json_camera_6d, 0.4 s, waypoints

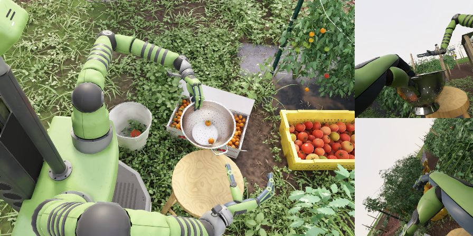R 231 177 966, 25 -79 57, 97 24 -10, 118, tips 15 -28 141, 23 110 144, 6 110 144. L 85 -50 1346, 14 99 -1, -46 7 88, 7, tips 14 -24 147, 21 -47 143, 6 -45 143. Camera 1824, 5 -57 -82
{"right": {"position": [0.231, 0.177, 0.966], "rotation": [0.055, -0.572, -0.819, 0.966, 0.238, -0.101], "gripper": 0.118, "thumb": [0.015, -0.028, 0.141], "index": [0.023, 0.110, 0.144], "middle": [0.006, 0.110, 0.144]}, "left": {"position": [0.085, -0.050, 1.346], "rotation": [-0.877, 0.117, -0.466, -0.460, 0.070, 0.885], "gripper": 0.007, "thumb": [0.014, -0.024, 0.147], "index": [0.021, -0.047, 0.143], "middle": [0.006, -0.045, 0.143]}}

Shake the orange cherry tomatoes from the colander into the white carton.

{"right": {"position": [0.231, 0.177, 0.966], "rotation": [0.055, -0.571, -0.819, 0.966, 0.239, -0.102], "gripper": 0.118, "thumb": [0.015, -0.028, 0.141], "index": [0.023, 0.110, 0.144], "middle": [0.006, 0.110, 0.144]}, "left": {"position": [0.056, -0.134, 1.415], "rotation": [-0.775, 0.271, -0.571, -0.560, 0.122, 0.819], "gripper": 0.000, "thumb": [0.017, -0.061, 0.143], "index": [0.018, -0.025, 0.132], "middle": [0.005, -0.035, 0.137]}}
